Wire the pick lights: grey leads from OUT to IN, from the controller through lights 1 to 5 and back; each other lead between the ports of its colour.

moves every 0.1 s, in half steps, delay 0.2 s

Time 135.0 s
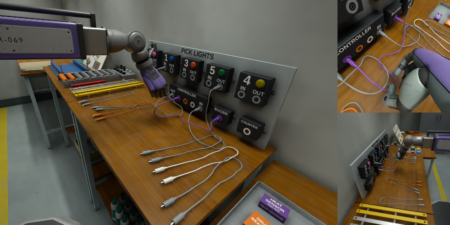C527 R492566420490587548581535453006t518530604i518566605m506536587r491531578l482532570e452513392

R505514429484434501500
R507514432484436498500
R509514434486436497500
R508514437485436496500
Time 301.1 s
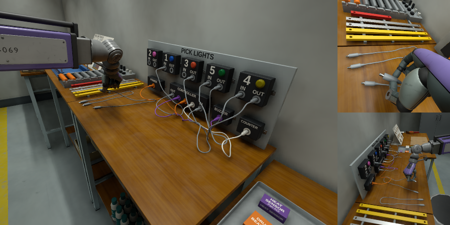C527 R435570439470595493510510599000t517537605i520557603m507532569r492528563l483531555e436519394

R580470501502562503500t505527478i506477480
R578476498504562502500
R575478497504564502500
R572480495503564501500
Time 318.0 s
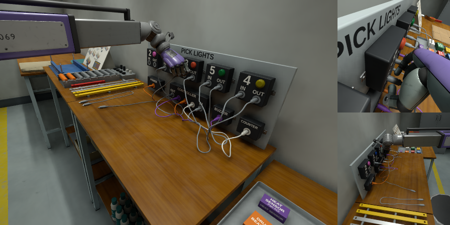C527 R519551446531591526564500423006t517530604i518566605m506535582r491530575l482531565e468507431

R459474467500484500500m500501503
R447472461501468502500
R436476459499452503500
R427482460498442504500
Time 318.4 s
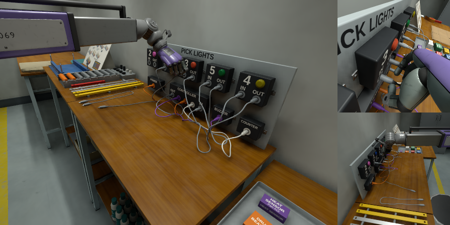C527 R514548442529591528569500428006t517530604i518566605m506536586r492532578l482532570e461504423

R425494471498438504500
R426504480498434504500
R433514490499434503500
R438522494498434504500
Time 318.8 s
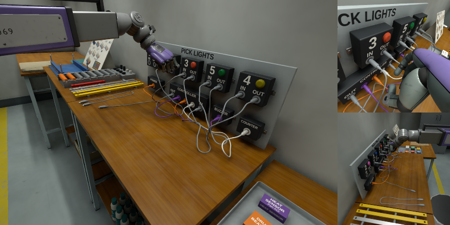C527 R499545436515592535591501458006t517530604i518566605m506536586r492532578l482532570e449502404

R442526500498434504500
R446530503497434502500
R447530507497432502500
R450532507497432502500
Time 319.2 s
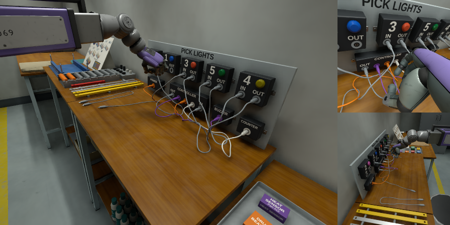C527 R487550435497593536600503501006t517530604i518566605m506536586r492532578l482532570e444505393

R450532507497432502500
R450532507497432502500
R451530509497434502500
R451532509497434502500
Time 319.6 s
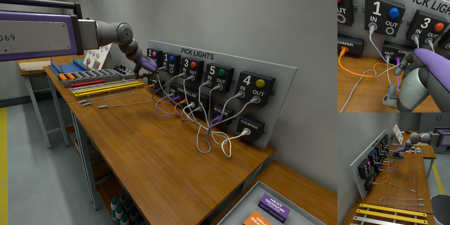C527 R476556437482594528589503545006t517530604i518566605m506536586r492532578l482532570e445510387

R449534510496432501500
R449532510497432499500
R446532510497434499500
R446532510497434499500
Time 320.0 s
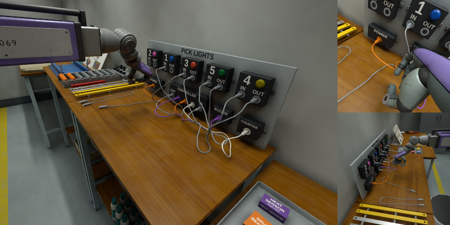C527 R466562438473595515562505579006t517530604i518566605m506536586r492532578l482532570e448514388

R443534512497432499500
R442536510497432499500
R439538510497434499500
R438538513496434498500
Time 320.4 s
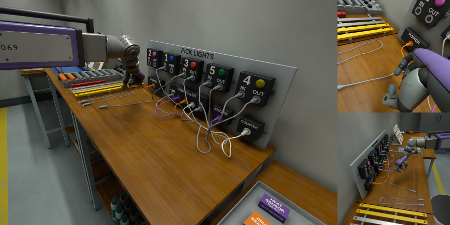C527 R455569440471596501522506597006t517530604i518566605m506536586r492532578l482532570e450519393

R437538514496438498500
R440536511497442499500
R443534509499452498500
R451530506499462498500
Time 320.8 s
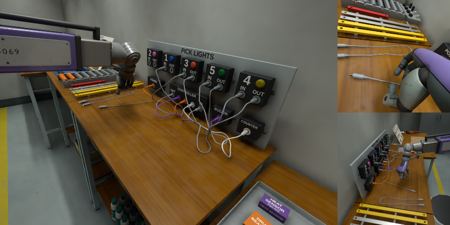C527 R443576442476596488480508598006t517530604i518566605m506536586r492532578l482532570e449525403

R457524505500478500500
R465518502498490501500
R478510500
hold
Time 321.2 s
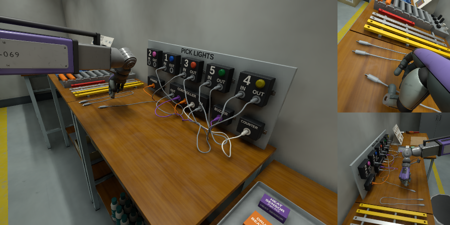C527 R434582443480596482459508591006t517530604i518566605m506536586r492532578l482532570e444529408

hold
hold
R488512493t500503500i500497500
R478528488502502499500t501504498i501495498m500500499r500499499l500501500
R470542484502504499500t500501500i500499500m500500501l500501501
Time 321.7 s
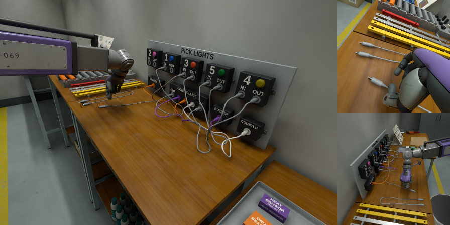C527 R432583443480596481458509591006t517530604i518566605m506536586r492532578l482532570e443530408

R473544485t500502499i500497499m500501500
R482542488t501507497i501493496m500499497r500499496l501499498
R491536494t500499500i500499500m500501500r499500500l500500501
R498530497t500498501i500502501m500500501l500500501
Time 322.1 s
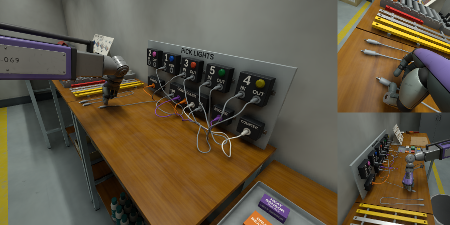C527 R427591441480596482460509591001t517533603i518562604m506536586r492531578l482532570e438537405

R499524498r500501501
R501514497
hold
Rt500501500i499500502
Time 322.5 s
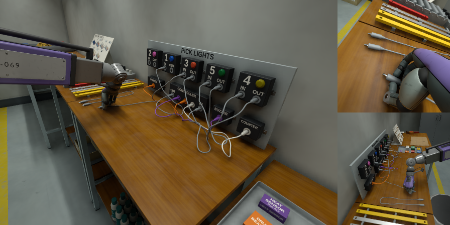C527 R426597441480596482460508591001t517533604i519561603m506536587r491531578l481532570e437541405

Rt500504501i500497502
hold
Ri500502502
Rt501510495i501493496m500499498r500499498l501500499
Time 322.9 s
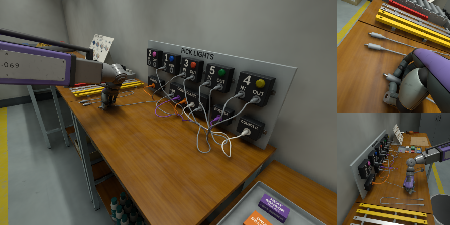C527 R426597441480596483460508591000t518534604i519559603m506536587r492532578l482532571e437541405

Rt502519488i503484489m500498496r500499496l502499496
Rt503525482i505478482m500498496
Ri505479483m500498496r500499496l502499496
Rt504526483i505478483m500498496r500499496l502499496
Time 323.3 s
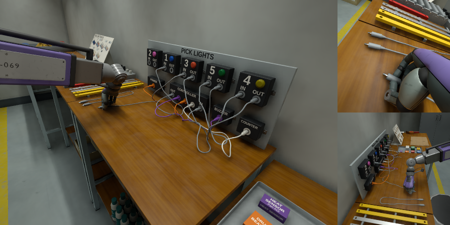C527 R426597441480596482460508591000t518536603i519557602m506535584r492531576l482531568e437541405

Rt504525482i505479483m500498496r500499496l501499496
Rm500499496r500499496l501499496
Rm500499496r500499496l501500497
Rm500499496r500499496l501500497
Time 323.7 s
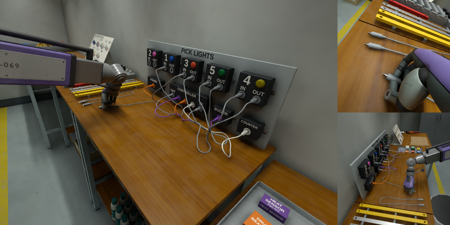C527 R426597441480596482460508591000t518537603i519557602m507533580r492530572l483530563e437541405

Rm500499496r500499496
Rm500499496r500499496l500500498
hold
R500494500m500500497r500500496l500501499
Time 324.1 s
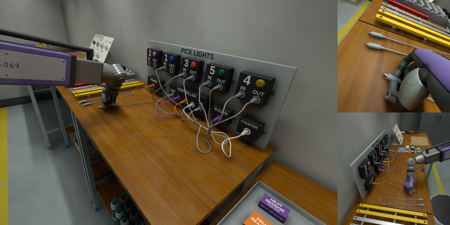C527 R426597441480596482460508591000t518537603i519557602m507532574r492528568l484530559e438541405

R500476500
R500456500498510501500
R502440499498526501500t503522483i505481485m500501498r500500497l500501499
R506432501497542502500t502518487i504484489m500500497r500500496l500500498
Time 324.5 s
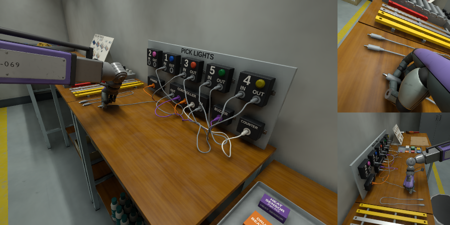C527 R426593441480596482462509592000t518537604i519557602m507532572r492528565l483530557e437537405

R508426504495554503500t501514491i502488493m500500497l500500498
R514424510496560505500t501515490i503487492
R516428513496564505500t502517488i503484489r499500500l501500501
R522434519496566505500t503520485i503482486m500501501
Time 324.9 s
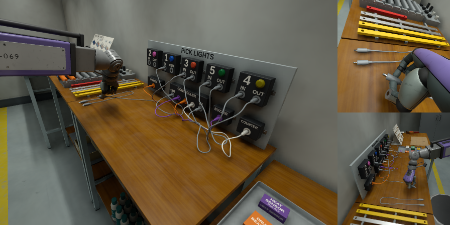C527 R427580442473595487493511599000t517537604i520558603m507532569r492528562l483531555e433526400

R525440522496568505500t504522483i505480484
R528446524499568506500t504524481i505478482
R532452526499568506500t505525480i506478481l501500501
R533458528500566507500i506478481
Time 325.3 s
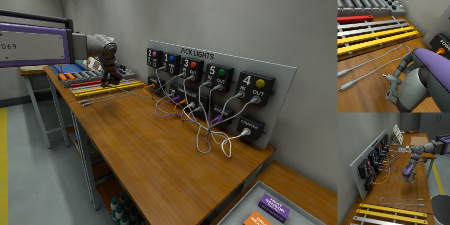C527 R432568447466594499536514592000t517537604i519557603m507533570r492528563l483531556e429516399

R536462531502566506500t505525479
R537470530502566506500
R538474532502566506500
R538476532502566506500
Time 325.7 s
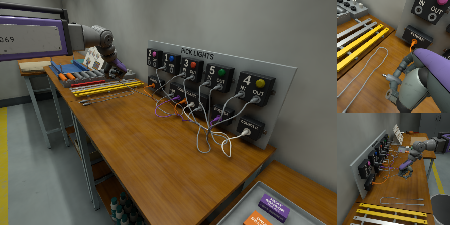C527 R438561454465592515571517568000t517537604i519557603m507533570r492528563l483531556e427511402

R537478533502568503500
R540478534504568502500
R537478533505568504500
R540480534505568504500
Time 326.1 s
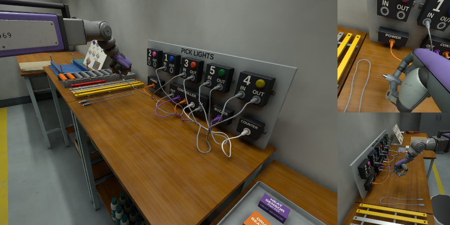C527 R446556461472591530593519531000t517537605i519557602m507533570r492528563l483531556e424508411

R540482534505568504500
R541484535504566502500
R542484537506566501500t505525478i506479482
R546486539506568501500
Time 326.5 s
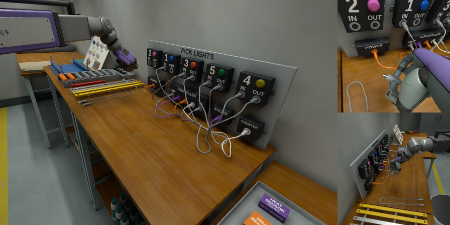C527 R454553468485589543597521489000t517537605i519557602m507533570r492528563l483531556e424505423

R548488540506568501500
R548492540506564501500
R547494541504560499500
R546498539504552499500
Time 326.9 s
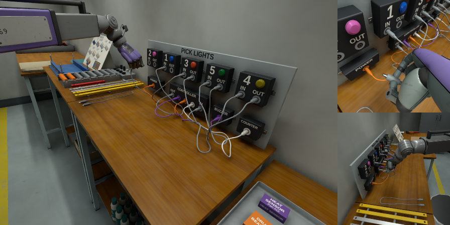C527 R464551477505588548583523449000t518537604i519557602m507533570r492528563l483531556e427503440

R542500534504544499500
R539504529503532498500
R534504525
R524502518t503522481i504482486
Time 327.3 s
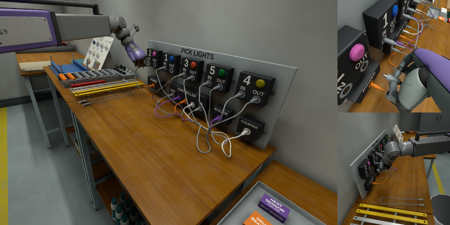C527 R473551484520586546564524427000t518537604i519557602m507533570r492528563l483531556e433504455

R513500508t503518485i503485490m500499498r500500498l500501499
Rt502514489i502489494
Rt502512491i502490495m500500499
Rl501500501
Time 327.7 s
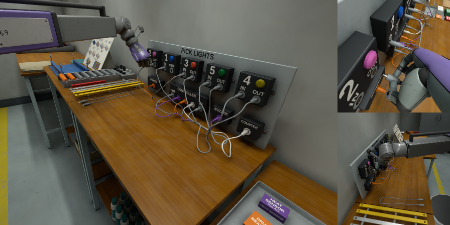C527 R476552487521586546562524426000t518537605i520557603m507532569r492528562l483531555e436505459

hold
R501498497501502502500
R507500503501504502500i501488492m500500501r500501500l501500502
R513504508499506503500
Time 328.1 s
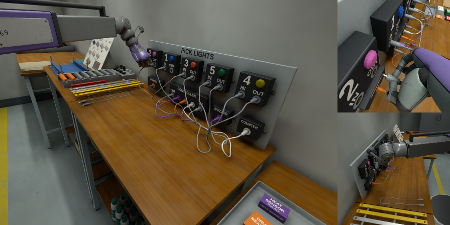C527 R476552487521586546562524426000t518537604i520558604m507532569r492528562l483531555e436505459

R514504510498506501500
R512500507
R509496503
R509496503
